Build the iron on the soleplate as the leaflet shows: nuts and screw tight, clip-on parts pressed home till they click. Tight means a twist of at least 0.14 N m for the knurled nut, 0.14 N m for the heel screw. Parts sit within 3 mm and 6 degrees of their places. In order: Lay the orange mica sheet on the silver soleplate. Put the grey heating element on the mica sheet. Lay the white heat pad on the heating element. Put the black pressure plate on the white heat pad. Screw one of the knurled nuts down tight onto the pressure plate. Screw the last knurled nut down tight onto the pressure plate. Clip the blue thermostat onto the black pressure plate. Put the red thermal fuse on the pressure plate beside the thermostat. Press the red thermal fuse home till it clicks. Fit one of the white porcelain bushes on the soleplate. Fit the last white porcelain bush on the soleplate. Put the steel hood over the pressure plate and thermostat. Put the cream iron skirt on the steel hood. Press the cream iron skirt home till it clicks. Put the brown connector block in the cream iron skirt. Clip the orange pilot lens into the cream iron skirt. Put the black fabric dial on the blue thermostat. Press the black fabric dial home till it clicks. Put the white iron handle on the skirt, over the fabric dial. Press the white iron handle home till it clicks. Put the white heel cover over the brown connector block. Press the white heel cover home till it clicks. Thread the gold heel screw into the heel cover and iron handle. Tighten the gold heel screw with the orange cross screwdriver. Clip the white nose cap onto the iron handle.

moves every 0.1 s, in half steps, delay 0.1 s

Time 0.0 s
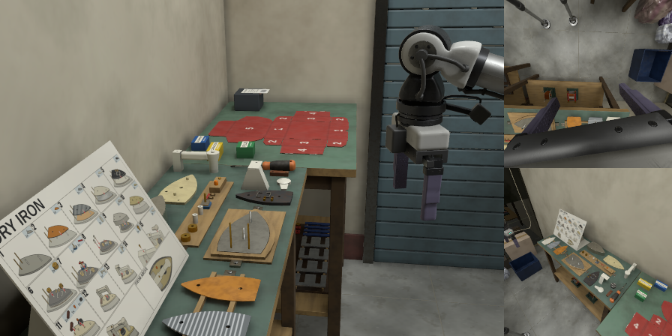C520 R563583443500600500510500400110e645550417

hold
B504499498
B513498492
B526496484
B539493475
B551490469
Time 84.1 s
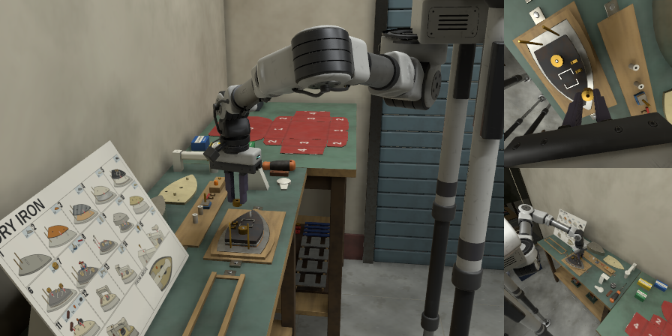C520 R491624541501600500405500531021e530529467

R523514504500470498500
R511520502
R502516502
hold
hold
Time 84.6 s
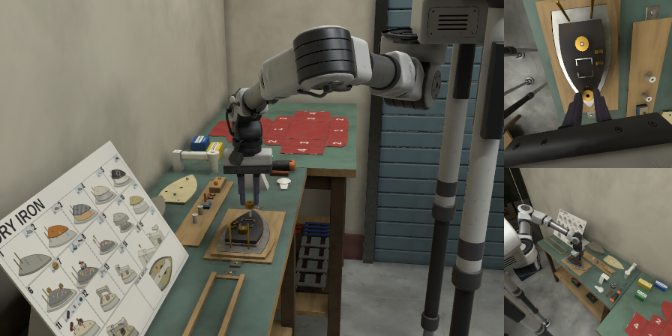C520 R497627542501600500400501505021e530529467

hold
hold
R502508498
R502514498
R502516498
R500512500500500502500
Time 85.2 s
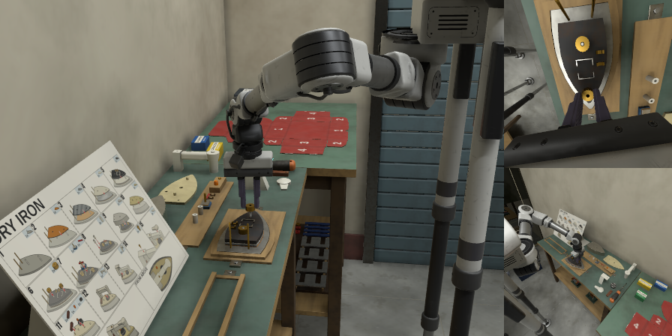C520 R497629541501600500400501505021e530530467

R500514500
R500516500500504500500
R500512500500524500500
R500504500500550500500
R500502500500582500500
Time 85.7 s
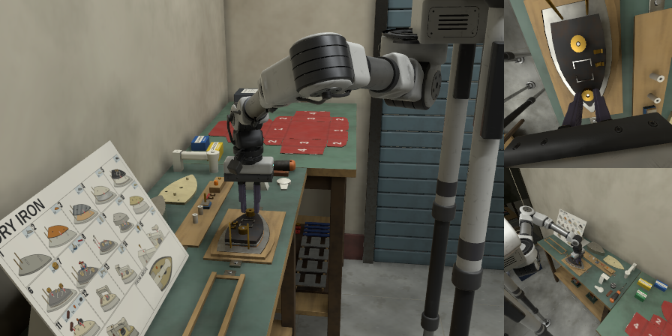C520 R497632541500600500401500516021e529532467

R500502500500608500500
R500502500500620500500
R500502500500622500500
R500502500500624500500
R500502500500624500500
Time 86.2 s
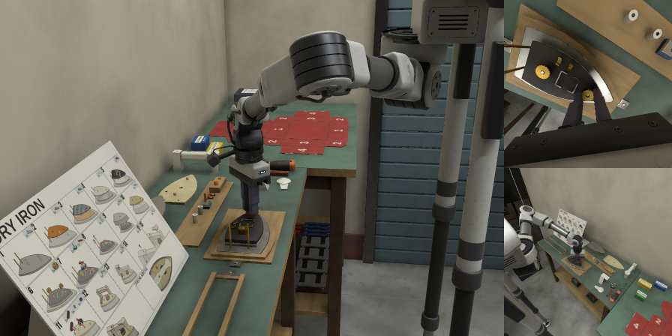C520 R497632541501600500456500590021e529531467

R500504500500624500500
R500504500500624500500
R500504500500624500500
R500504500500624500500
R500504500500624500500
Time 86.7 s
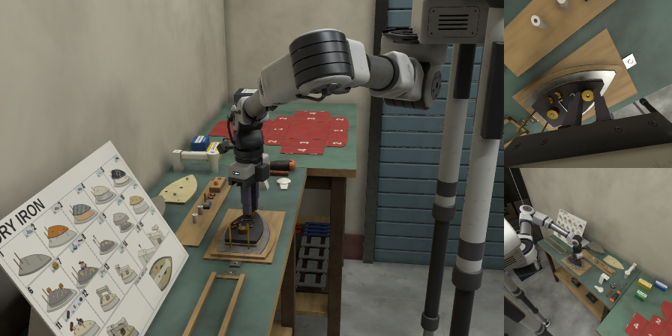C520 R497632541501600500559500581021e529531468

R500504500500624500500
R500504500500624500500
R500504500500624500500
R500504500500624500500
R500504500500624500500
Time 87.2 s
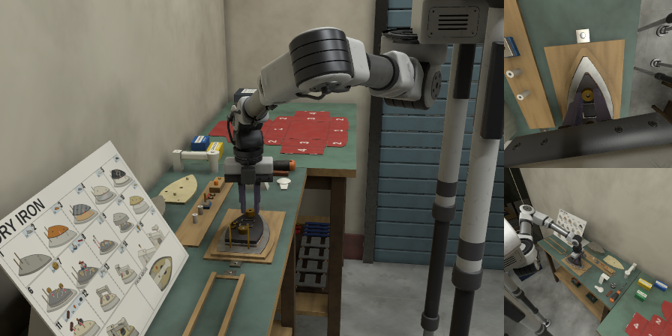C520 R497632541500600500599500486021e529530468

R500504502500624500500
R500504502500624500500
R500504502500624500500
R500504500500624498500
R500504500500624498500
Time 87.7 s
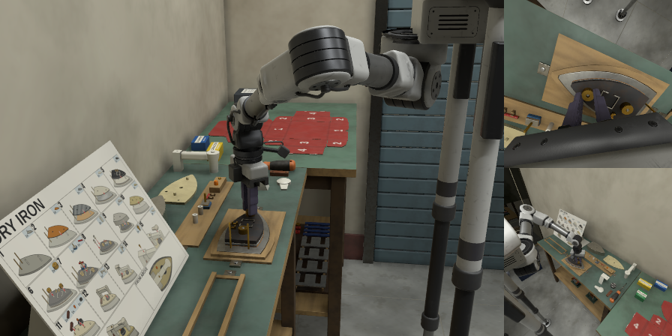C520 R497632541500600500534500406021e528529468

R500504500500622500500
R500504502500622500500
R500504502500620500500
R500504500500600500500
R500504500500574500500
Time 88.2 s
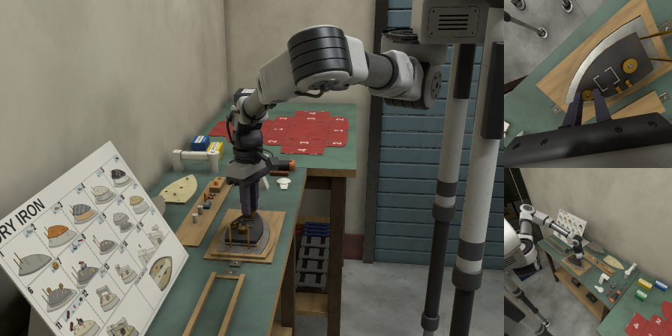C520 R497632541501600500436500424021e528529469

R500504500500542500500
hold
hold
hold
R500500500
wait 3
R500500500500500500510
R500500500500500500506
hold
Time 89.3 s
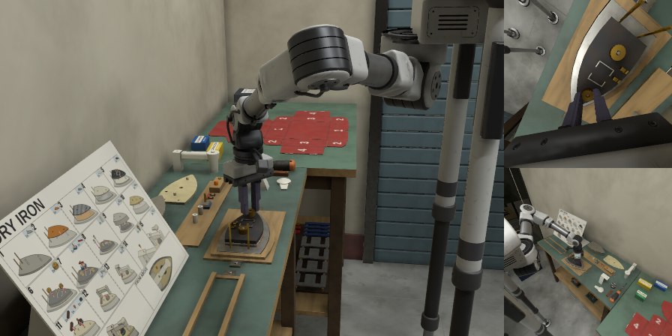C520 R497632541501600500418501442021e528529469

hold
hold
hold
R500502500500492500500
R500502500500470500500
R500502500500440500500
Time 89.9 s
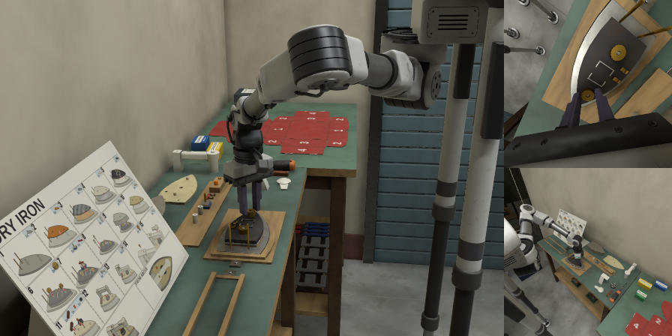C520 R497632541501600500420501441027e528529469

R500502500500408500500
R500500500500388500500
R500500500500380500500
R500500500500378500500
R502500500500378500500
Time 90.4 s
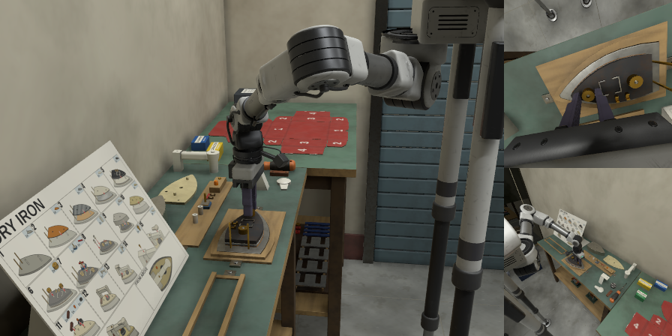C520 R497632541501600500486500401027e528529469

R502500500500378500500
R500500500500378500500
R500500500500378500500
R500500500500378500500
R500500500500378500500
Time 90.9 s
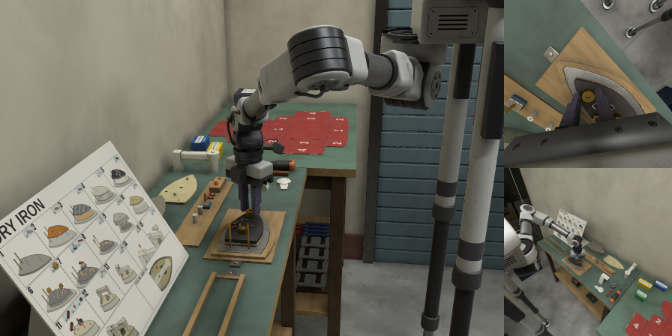C520 R497632541501600500581499441027e528529469

R500500498500378500500
R500500500500378500500
R500500500500378500500
R500500500500378500500
R500500500500378500500
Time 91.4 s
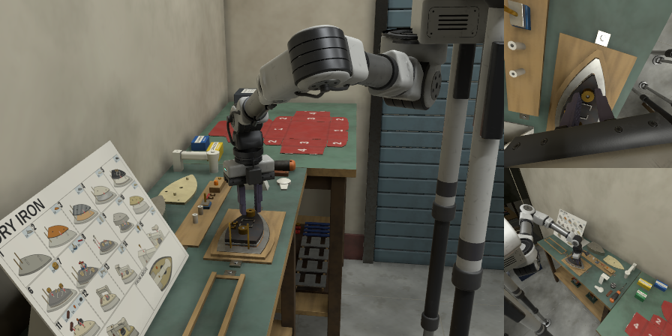C520 R497632541501600500590499543027e528529469

R500500500500378500500
R500498500500378500500
R500498500500378500500
R500500500500378500500
R500500500500378500500
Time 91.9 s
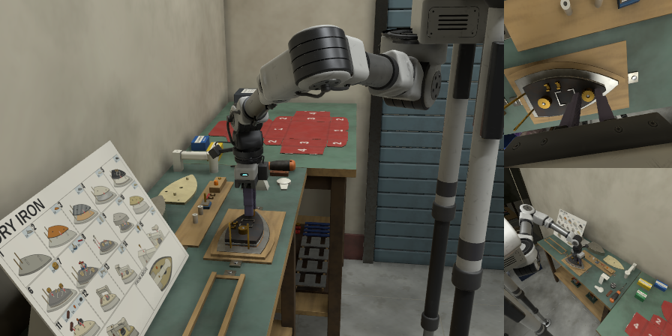C520 R497632541501600501505499600027e529529468

R500500500500378500500
R500500500500386500500
R500500500500408500500
R500500500500438500489e501506496
R500500500500470500500
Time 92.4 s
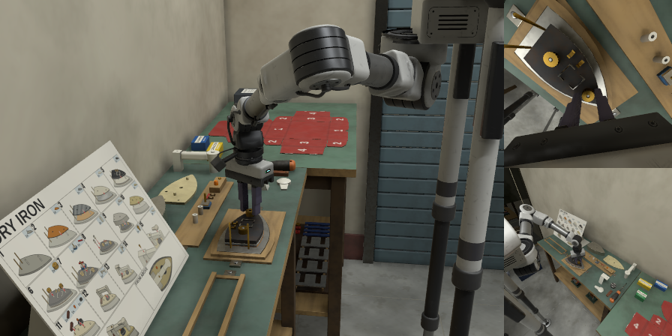C520 R497632541500600501419500559027e529529468

hold
hold
R500500500500508500500
R500500500500530500494
R500500500500560500500
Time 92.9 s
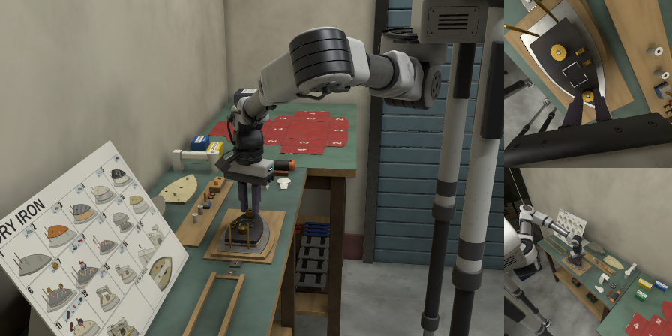C520 R497632541500600501413500549021e529530468

R500500500500592500500
R500500500500612500500
R500502500500620500500
R500502500500622500500
R500502500500624500500
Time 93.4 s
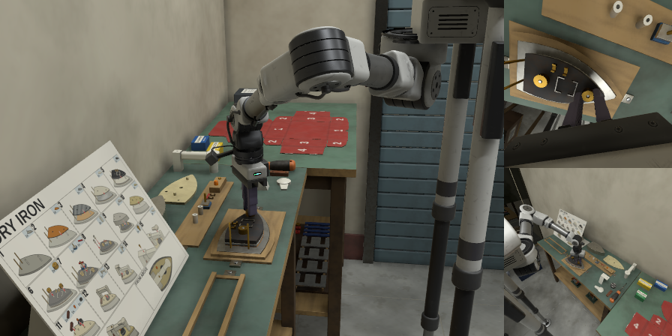C520 R497632541501600501473500596020e529530468

R500502500500624500500
R500502500500622500500
R500502500500622500500
R500500500500622500500
R500500500502624500500
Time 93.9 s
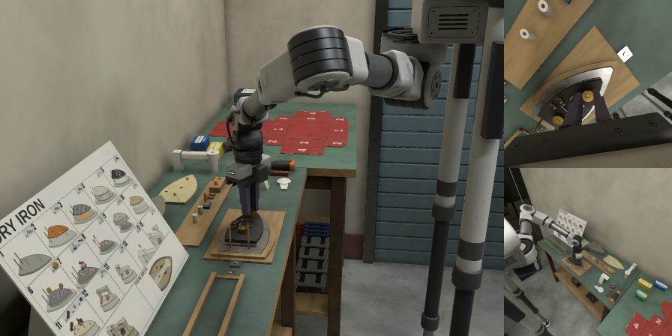C520 R497632541501600500573499569020e528529469

R500500500502624500500
R500500500500622500500
R500500500500622500500
R500500500500624500500
R500502500500624500500
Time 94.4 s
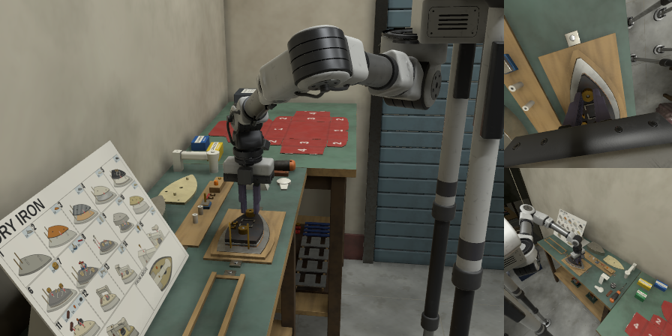C520 R497632541501600500595499468020e528529469

R500502500500622500500
R500502500500622500500
R500502500500622500500
R500502500500624500500
R500502500500624500500
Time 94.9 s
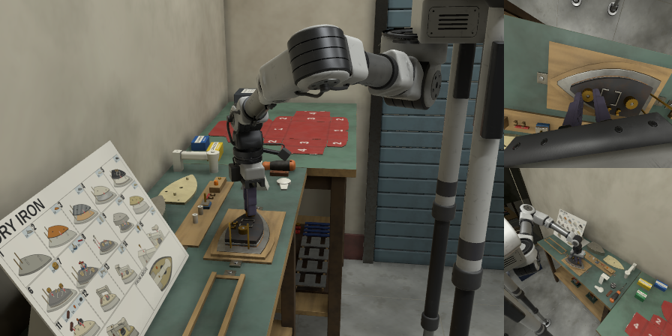C520 R497632541501600500516500401020e528529469

R500502500500622500500
R500502500500614500500
R500502500500592500500
R500500500500562500510
R500500500500532500506
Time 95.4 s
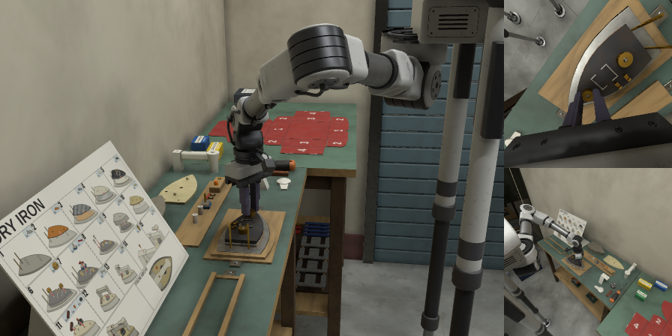C520 R497632541501600500426500433020e528529469

hold
hold
hold
hold
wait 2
R500500498500476500500
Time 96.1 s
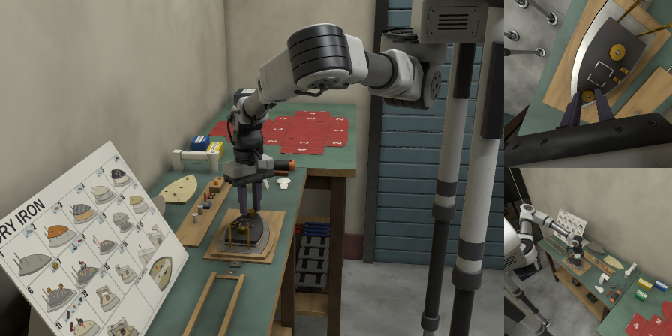C520 R497632541501600500417500444026e528529469

R500500498500448500500
R500500500500414500500
R500500500500392500500
R500500500500380500500
R500500500500378500500
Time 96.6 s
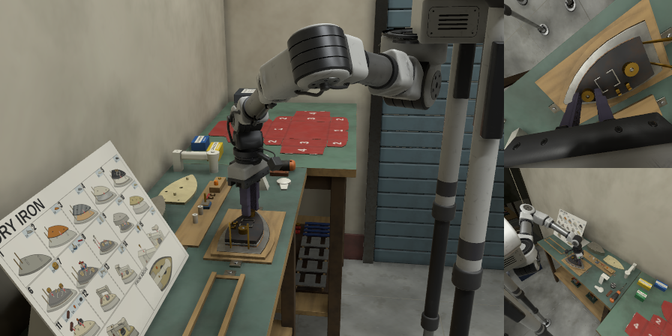C520 R497632541501600500457500409026e528529469

R500500500500378500500
R500500500500378500500
R500500500500378500500
R500500500500376500500
R500500500500376500500
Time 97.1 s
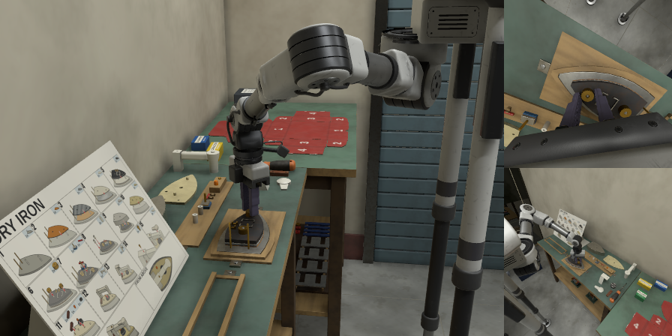C520 R497632541501600500560499420026e528529469

R500500500500378500500
R500500500500378500500e502506498
R500500500500378500500
R500500500500376500500
R500500500500378500500
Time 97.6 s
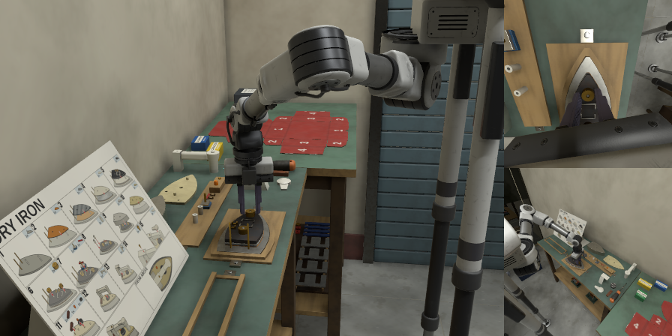C520 R497632541501600500599499515026e528529468

R500500500500378500500
R500500500500378500500
R500500500500376500500
R500500500500376500500
R500500500500378500500
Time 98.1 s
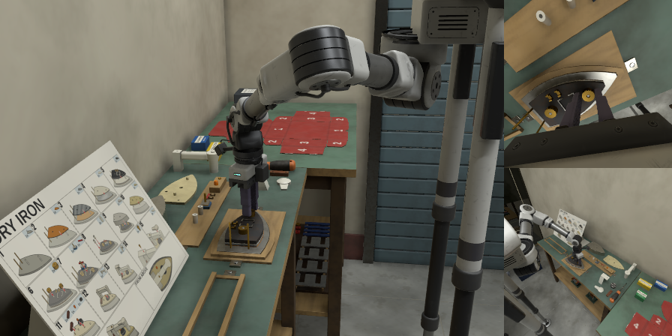C520 R497632541501600501533499594026e529529468

R500500500500378500500
R500500500500378500500e500506498
R500500500500382500500
R500502500500402500500
R502502502500426500490
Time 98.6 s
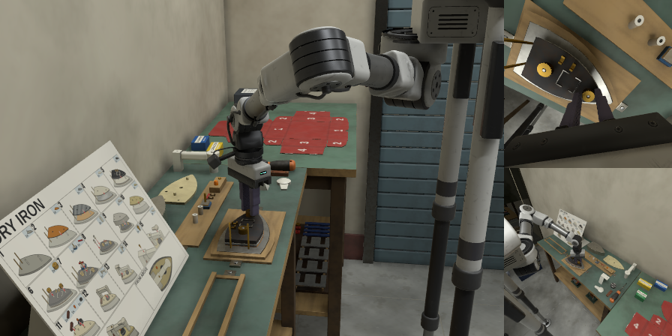C520 R497632541500600501433500574026e529530468

R502500502500460498500
hold
R498500500500498500500
hold
hold
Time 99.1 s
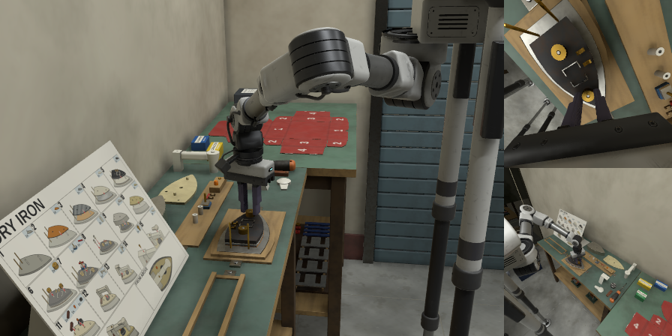C520 R497632541501600501412500547021e529530468

R500500500500504500500
R500500500500524500493
R500500500500550500504
R500500500500582500500
R500500500500608500500
